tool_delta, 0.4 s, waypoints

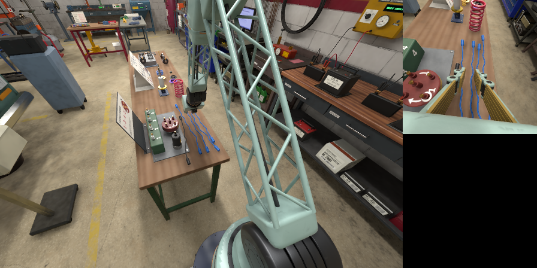R -88 659 877, -18 76 62, 96 0 29, 30. Camera 1585, 0 72 70, 100 0 0

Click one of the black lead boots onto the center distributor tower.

R513439597501502499500
